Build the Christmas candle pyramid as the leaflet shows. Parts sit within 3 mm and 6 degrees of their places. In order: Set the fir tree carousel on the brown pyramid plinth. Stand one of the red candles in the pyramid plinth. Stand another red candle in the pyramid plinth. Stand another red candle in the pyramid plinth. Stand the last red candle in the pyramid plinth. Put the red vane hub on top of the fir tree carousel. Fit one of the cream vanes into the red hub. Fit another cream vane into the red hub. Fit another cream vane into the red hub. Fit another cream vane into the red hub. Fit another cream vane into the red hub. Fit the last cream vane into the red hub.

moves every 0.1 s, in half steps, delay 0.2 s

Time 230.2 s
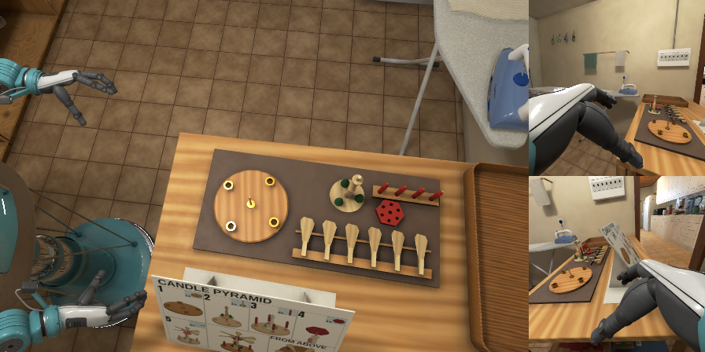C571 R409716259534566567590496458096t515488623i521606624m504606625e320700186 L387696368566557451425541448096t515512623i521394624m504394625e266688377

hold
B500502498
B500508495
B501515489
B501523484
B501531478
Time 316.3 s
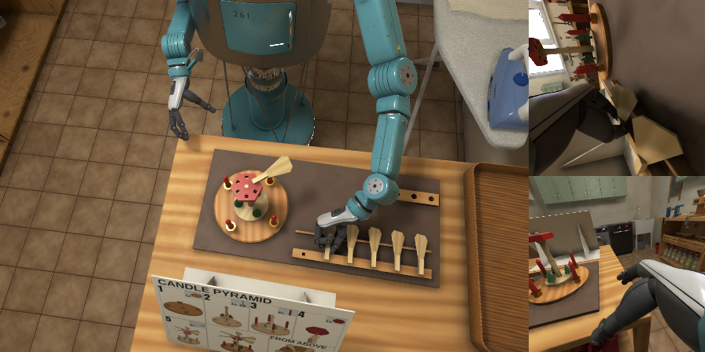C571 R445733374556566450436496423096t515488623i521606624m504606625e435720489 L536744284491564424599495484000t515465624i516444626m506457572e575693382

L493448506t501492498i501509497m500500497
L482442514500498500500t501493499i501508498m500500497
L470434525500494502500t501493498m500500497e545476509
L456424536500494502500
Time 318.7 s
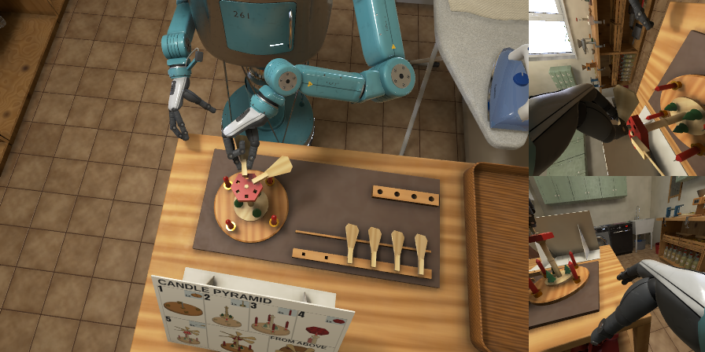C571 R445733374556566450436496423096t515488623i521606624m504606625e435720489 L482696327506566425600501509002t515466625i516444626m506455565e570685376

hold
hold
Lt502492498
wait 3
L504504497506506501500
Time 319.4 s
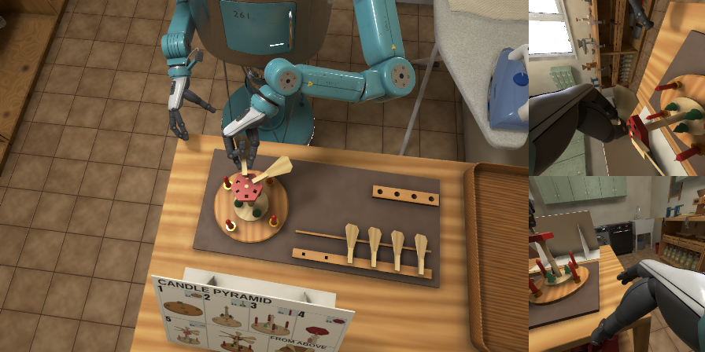C571 R445733374556566450436496423096t515488623i521606624m504606625e435720489 L482696327506566425600501509002t515466625i516444626m506455565e570685376

L507506496511512502500
L507506496508508500500
L504508499
L500512500
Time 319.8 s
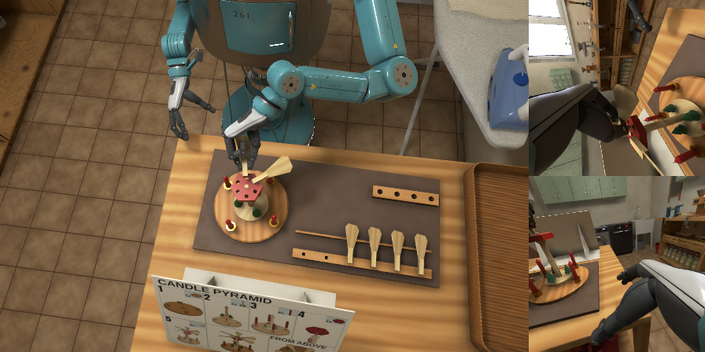C571 R445733374556566450436496423096t515488623i521606624m504606625e435720489 L483697327503569427600501505002t515466625i516444626m506455565e572684376

L500514500
L500516500
L500516500
L500510500
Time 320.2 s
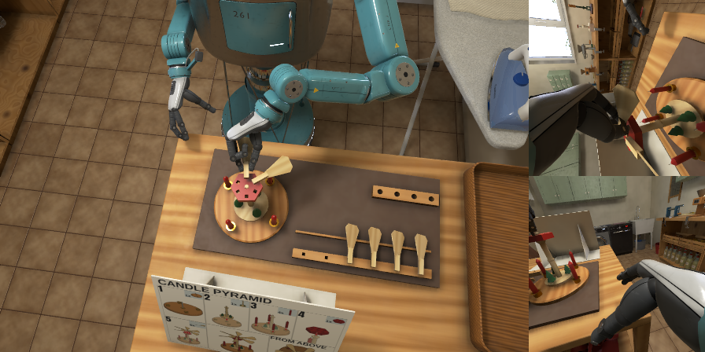C571 R445733374556566450436496423096t515488623i521606624m504606625e435720489 L483699327502570428600501504002t515466625i516444626m506455565e572685377

L500504500
L500502500
hold
hold
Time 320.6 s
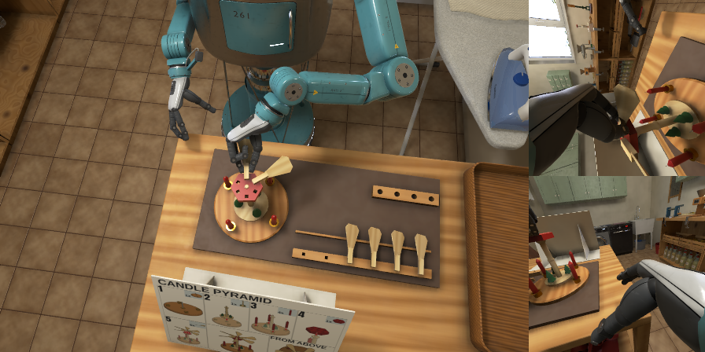C571 R445733374556566450436496423096t515488623i521606624m504606625e435720489 L483701327502570428600501504002t515466625i516444626m506455565e573686377

L510500500500522500500
L522500497500544500500
L527500494500552500500i501509497
L527500494502554500500t502490497i502510496
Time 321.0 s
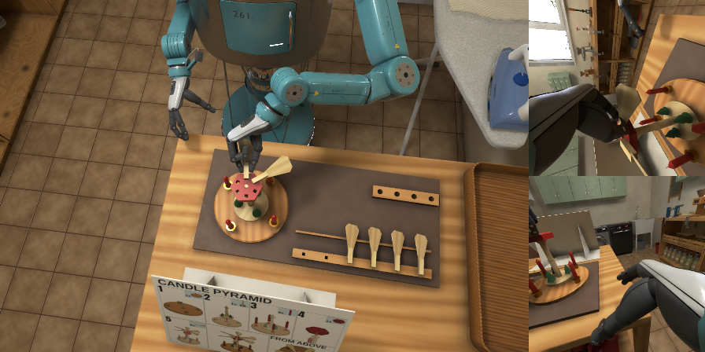C571 R445733374556566450436496423096t515488623i521606624m504606625e435720489 L484702327498570428600500498002t515466625i516444626m506455565e575686378

L527498490502556500500t502489497i502511496m500500499
L526498486500554500500t502487496i502512495m500500498
L523498483500554502500t502486496i502514495
L519498484500554502500t502485495i503515494
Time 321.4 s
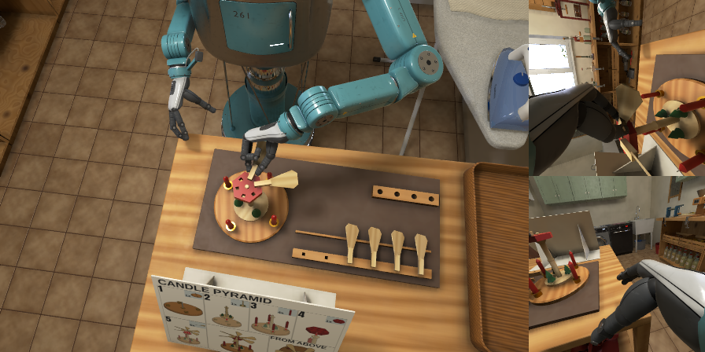C571 R445733374556566450436496423096t515488623i521606624m504606625e435720489 L488702326471570435591500459002t515466625i516444626m506455565e585679379

L515500485498552500500
L512500487498544500500
L507498493500526500500t501490497i500511496
Lt501493498i499508497
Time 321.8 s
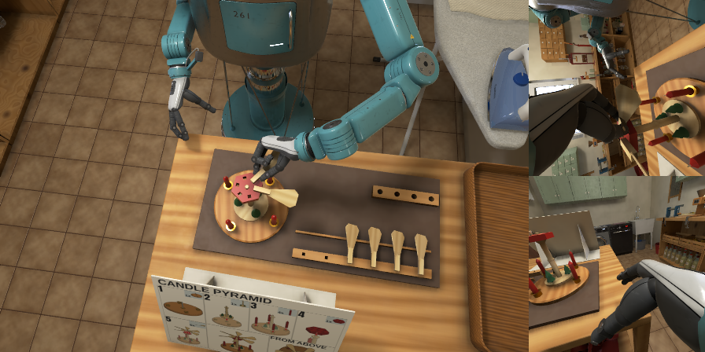C571 R445733374556566450436496423096t515488623i521606624m504606625e435720489 L492702323448570451569501427001t516466625i517444626m506455563e580678377

Lm500500501
hold
Lt501493499i501507498
L500502500t500497499i500503499
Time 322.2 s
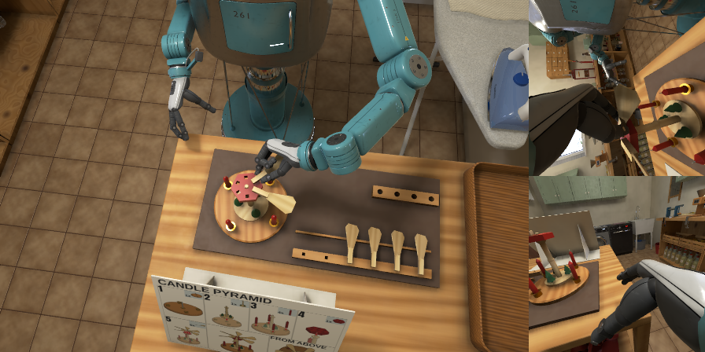C571 R445733374556566450436496423096t515488623i521606624m504606625e435720489 L493701323442570458560501420002t515466625i516444626m506455563e576677375

Lt500501500i500499500m500500499
L500502500
Lt500502500i500498500
Lt500502500
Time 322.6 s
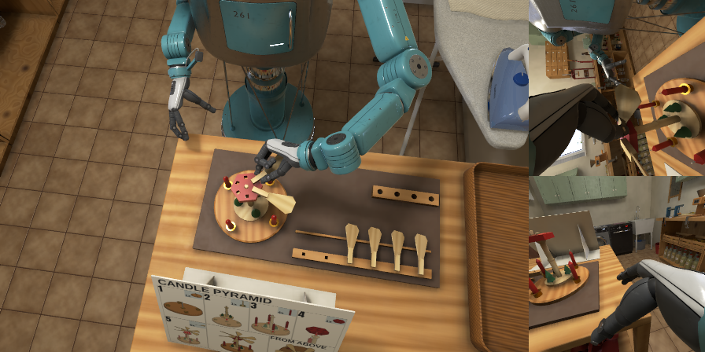C571 R445733374556566450436496423096t515488623i521606624m504606625e435720489 L493702323443570458560501420003t515467625i516443626m506455564e576677375

Lt500504500i499495500m500500501
Lt500507500i499491500m500501505
Lt500504500m500501504
Lm500501507
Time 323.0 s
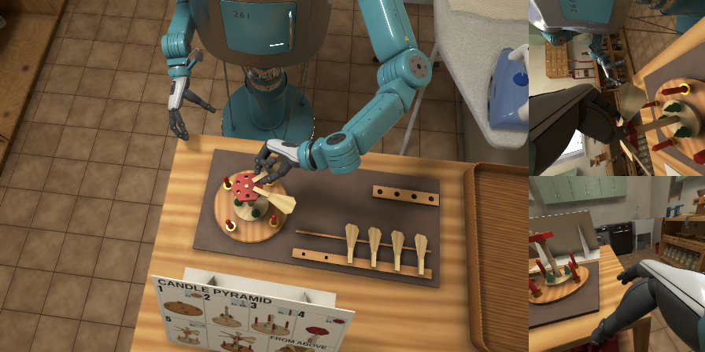C571 R445733374556566450436496423096t515488623i521606624m504606625e435720489 L493702323443570458560501420006t515469625i516442626m506455563e576678375

hold
Lt500499500m500500505
L505482503i500500499m500500502
L509462506m500500502
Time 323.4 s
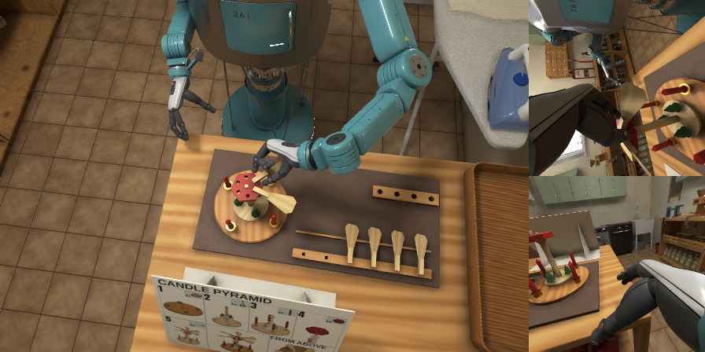C571 R445733374556566450436496423096t515488623i521606624m504606625e435720489 L493702323443570458560501420014t515474625i515433626m506457570e576678375

L522450506498498500500m500500502
L534450505498494500500
L562474502500486500500e555488521
L589504494498478500500t500501499e573500538
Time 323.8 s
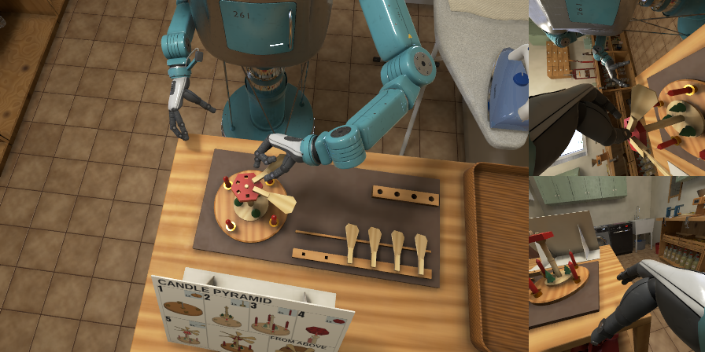C571 R445733374556566450436496423096t515488623i521606624m504606625e435720489 L495695323443570457560500420013t515473625i515433625m506457573e579675375

L604524489496474501500e578510551
L607532484496472501500t500501500i500499501e573510554
L601540475498470498500i500499500
L595548464498468498500t500501500
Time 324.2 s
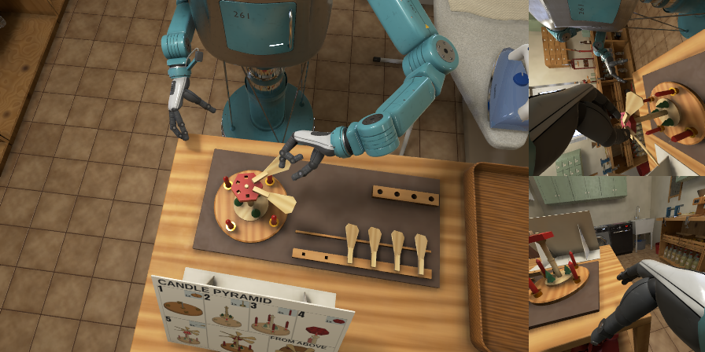C571 R445733374556566450436496423096t515488623i521606624m504606625e434720489 L513694322450569448571499430014t515474624i515433625m506457574e593675383

L584556450496468499500
L571562440496468499500
L557566431496470501500
L548570425496470499500
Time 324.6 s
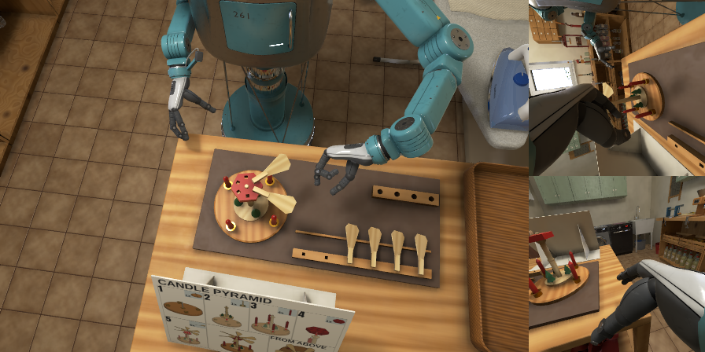C571 R445733374556566450436496423096t515488623i521606624m504606625e434720489 L534704314464568436585497448015t515474624i515432625m506457574e603677391

L541574422496470499500
L539574421496470499500e458520474
L532570430496474499500e453516471
L524564440498480498500
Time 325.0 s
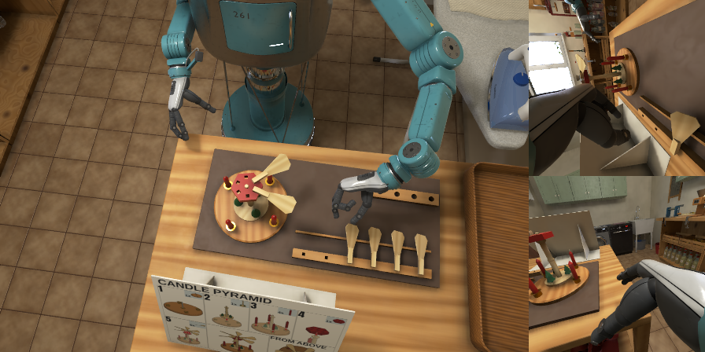C571 R445733374556566450436496423096t515488623i521606624m504606625e435720489 L545719298479566428595496469016t515475624i515432625m506457574e598683390

L514554458498488498500
L503542477498494500500
L500526490
hold
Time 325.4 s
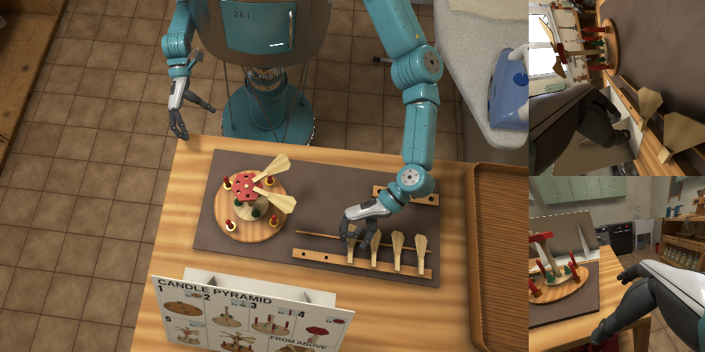C571 R445733374556566450436496423096t515488623i521606624m504606625e435719489 L552733285490564424598495483016t515475624i515432625m506457574e587686384

hold
hold
hold
L497516495502500498500t500499500
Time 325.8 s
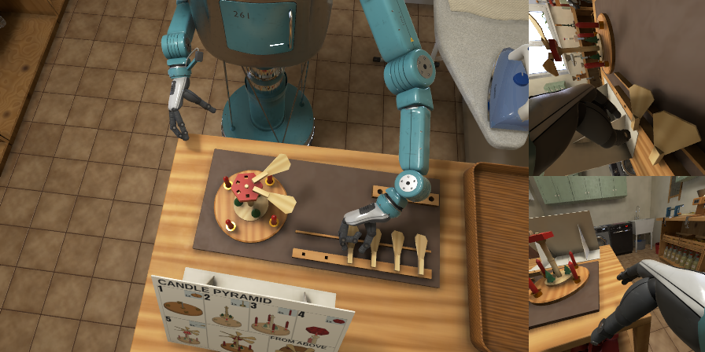C571 R445733374556566450436496423096t515488623i521606624m504606625e435719489 L552736284490564424599496484016t515475624i515432625m506457574e584687383

L496532491t500495499i500504499m500500499
L496536489500498498500t500498500i500501500m500500501
L498530490m500499500
L499520494t500496500i500503500m500500499
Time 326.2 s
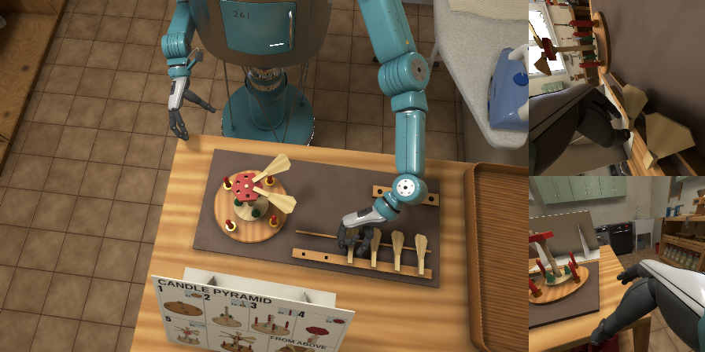C571 R445733374556566450436496423096t515488623i521606624m504606625e435719489 L551740282491565424599495484013t515473624i515434625m506457574e580687381

L500510498t500497500i500503500m500499500
L500504498t500497500m500500501
Lt500497501i500503501m500500501
L502502498500500500500i500503501
